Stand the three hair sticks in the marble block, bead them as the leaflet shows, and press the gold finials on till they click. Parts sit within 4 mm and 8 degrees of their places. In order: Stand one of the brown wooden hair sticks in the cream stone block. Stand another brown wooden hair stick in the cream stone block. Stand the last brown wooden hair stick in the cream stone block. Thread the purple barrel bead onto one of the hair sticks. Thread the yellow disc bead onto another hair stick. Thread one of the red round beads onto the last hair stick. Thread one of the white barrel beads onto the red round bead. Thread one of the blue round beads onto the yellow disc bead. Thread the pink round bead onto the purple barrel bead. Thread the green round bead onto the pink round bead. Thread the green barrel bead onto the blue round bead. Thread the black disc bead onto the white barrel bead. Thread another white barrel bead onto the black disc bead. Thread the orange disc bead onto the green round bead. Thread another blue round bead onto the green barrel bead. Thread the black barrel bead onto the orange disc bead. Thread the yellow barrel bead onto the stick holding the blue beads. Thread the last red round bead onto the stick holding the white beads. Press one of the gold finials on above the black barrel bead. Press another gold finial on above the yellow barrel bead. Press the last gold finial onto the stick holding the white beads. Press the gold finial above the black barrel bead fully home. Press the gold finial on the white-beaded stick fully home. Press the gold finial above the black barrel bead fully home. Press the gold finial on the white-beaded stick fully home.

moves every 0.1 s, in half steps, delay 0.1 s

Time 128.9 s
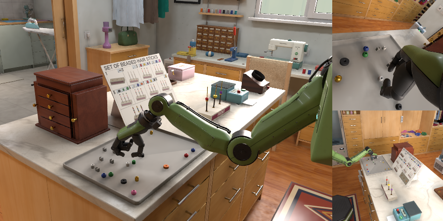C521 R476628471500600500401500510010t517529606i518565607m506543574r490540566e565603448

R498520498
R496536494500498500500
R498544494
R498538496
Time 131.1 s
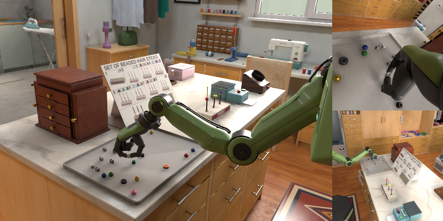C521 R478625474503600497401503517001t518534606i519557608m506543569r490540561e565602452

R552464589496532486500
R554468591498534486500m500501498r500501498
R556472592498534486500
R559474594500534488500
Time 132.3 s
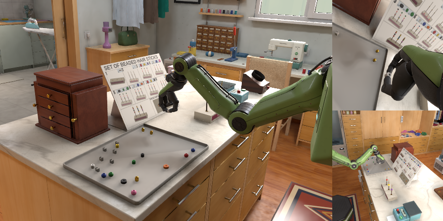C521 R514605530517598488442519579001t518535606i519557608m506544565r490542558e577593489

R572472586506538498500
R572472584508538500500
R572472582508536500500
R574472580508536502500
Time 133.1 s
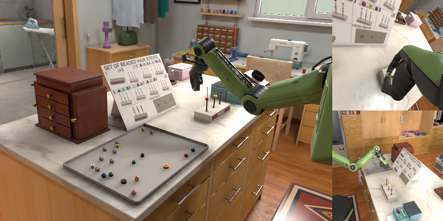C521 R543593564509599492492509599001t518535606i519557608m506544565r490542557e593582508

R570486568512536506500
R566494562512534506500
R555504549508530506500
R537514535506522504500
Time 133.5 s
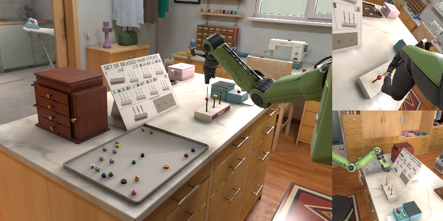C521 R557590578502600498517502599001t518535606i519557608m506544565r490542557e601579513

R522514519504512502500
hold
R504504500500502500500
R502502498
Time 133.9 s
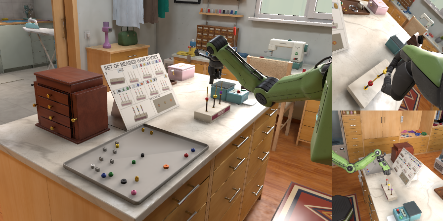C521 R560592582500600500525500597001t518535606i519557608m506544565r490542557e603579514

hold
R492504500500496500500
R478512499500488500500
R474516499500488500500
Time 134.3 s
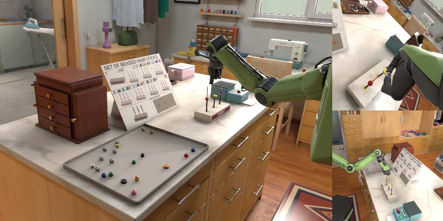C521 R559592582500600499523501597001t518535606i519557608m506544565r490542557e602579513

R484518500
R496516500
R500518500
R500514500
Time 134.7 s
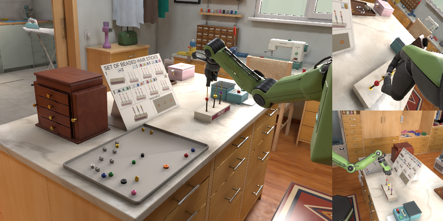C521 R556595582500600499519501598001t518535606i519557608m506544565r490542557e601580512

R500508498
hold
hold
hold
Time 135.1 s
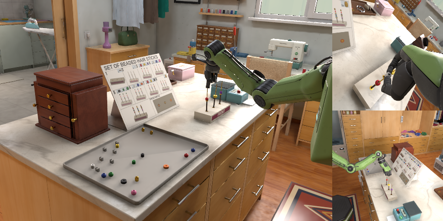C521 R556597582500600499519501598001t518535606i519557608m506544565r490542557e601580512

hold
R502518500500502500500
R504534500500504500500
R506544500500504500500
R506546500500504500500
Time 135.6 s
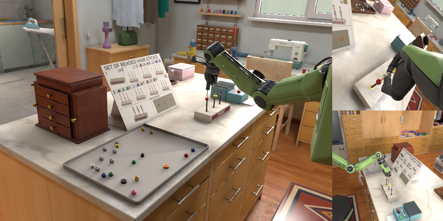C521 R557601582500600499521501598001t518535606i519557608m506544565r490542557e602583511

R504542500500504500500
R502534500
R502520500
hold
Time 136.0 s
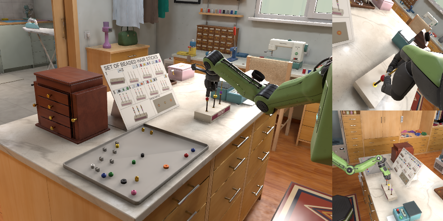C521 R558609582501600499523501597001t518535606i519557608m506544565r490542557e604585510

hold
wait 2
Rt500502500
R500500500t500501500i500499500
R500498500t500499500i500501500
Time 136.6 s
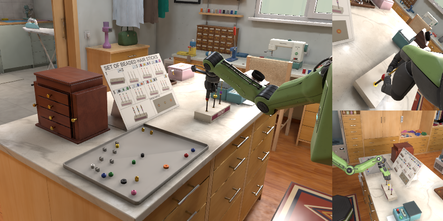C521 R558609582501600500523500597001t518534606i519557608m506544565r490542557e604585510

R500494498t500498500i500502500
R500480498t500496501i500503499
R500464500t500495501i500504500
R500448500500498500500t500495501i499507500m500499504r500499504
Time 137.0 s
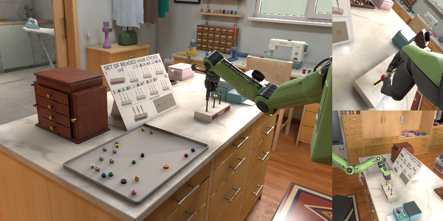C521 R558605582500600500523500597006t518531607i519560608m506544565r490542557e603584511

R498440498500494500500t500497499m500500506r500499505
R486446486502488498500t500499499i499504500m500500506r500499506
R471462471502480498500m500500505r500499505
R447492453498472496500m500500504
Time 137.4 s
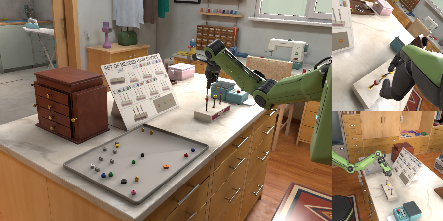C521 R556594580501600500517499599013t518527606i518566608m506544571r490541563e601581512

R430518438494468496500
R420536428494466498500
R422542426494468498500
R424542426494468500500
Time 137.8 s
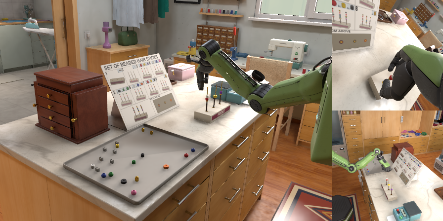C521 R542598567503600498494502600013t518527606i518567608m506544574r490540566e594587505

R424540426494468502500
R424540426494470502500
R424540424494470504500
R426542422496470504500
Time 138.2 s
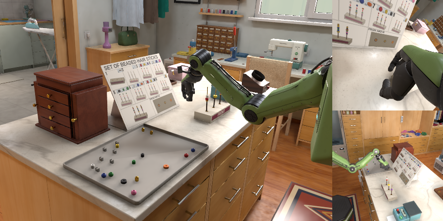C521 R527606552504600495472506596013t518527606i518567608m506544574r490540566e587593497

R428542420496470506500
R428538420496472508500
R430538418496472508500
R430538418496472508500
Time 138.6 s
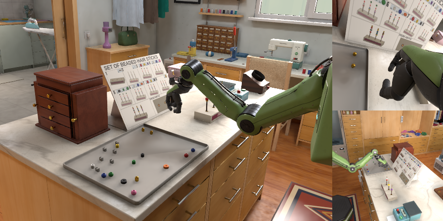C521 R512614535501600492452507587013t518527606i518567608m506544574r490540566e581599486

R432538416498472510500
R434538414498474512500
R436538414498476512500
R438534416498476512500
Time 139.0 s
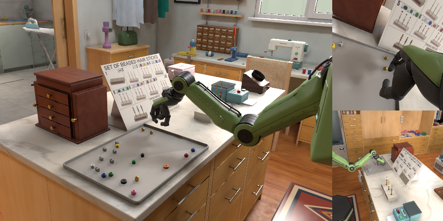C521 R498621518496599490435505576013t518527606i518567608m506544574r490540566e577604475

R444532420498478512500
R456526437498484510500
R469516455498490508500
R485508476
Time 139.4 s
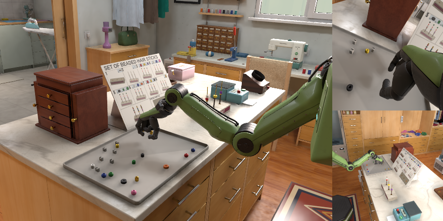C521 R488627503490599487425501566013t518527606i518567608m506544574r490540566e574606466

hold
hold
hold
B500500504
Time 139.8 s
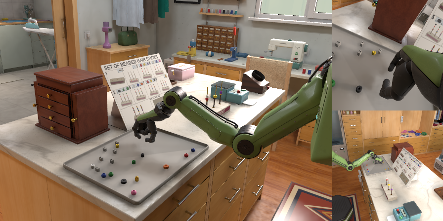C521 R486627501489598487424500565013t518527606i518567608m506544574r490540566e574607465

B500500517
B500500535
R496502498 B500500552
R496502496500498500500 B500500562
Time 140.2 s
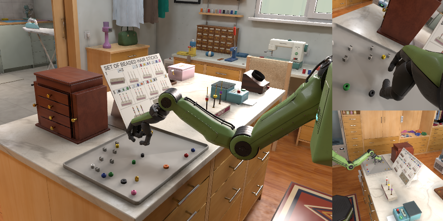C521 R477627489490598486419500558013t518527606i518567608m506544574r490540566e568607461

B500500567
B500500564
R500502500500500500500 B500500556
R499502502 B500500543
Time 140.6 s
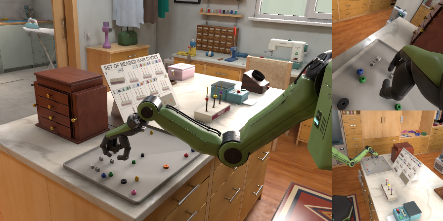C521 R462627460493598484409500542013t518527606i518567608m506544574r490540566e557607449

R501502502 B500500525
hold
R503502503
hold
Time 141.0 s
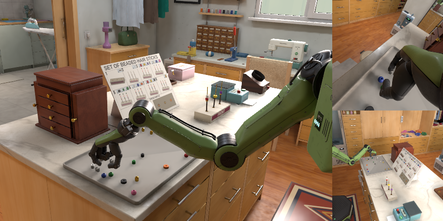C521 R460627454494599484407500538013t518527606i518567608m506544574r490540566e554607447

hold
hold
R495518490500498500500
R492534482500496500500
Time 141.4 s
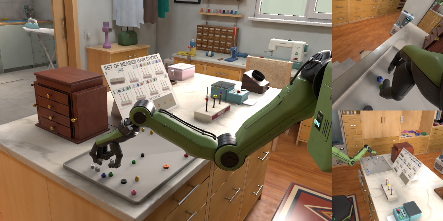C521 R459628453493599484407500538013t518527606i518567608m506544574r490540566e554607446

R493542485500496500500
R496538492500498500500
R501524498
R500510500
